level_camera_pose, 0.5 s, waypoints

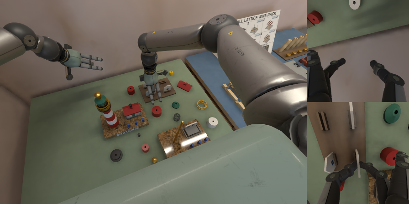R -12 664 505, 3 100 -7, 35 -8 -93, 0, tips 0 -8 144, 23 94 136, 0 8 145, -23 92 138. L -360 501 548, 4 83 56, -100 3 4, 61, tips 0 40 145, 23 -98 133, 0 -39 147, -23 -96 135. Base. Head -21 57. Camera 1532, 0 84 54, 100 0 0
R497666376503600493535492407000t500500500i500500500m500500500r500500500 L410625387504583556400503504061t500500500i500500500m500500500r500500500 B500500500 E500500

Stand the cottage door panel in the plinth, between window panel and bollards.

R512656359503600493535492407000t500519490i500489507m500472483r500495504 L410625387504583556400502504061i500496496r500496496
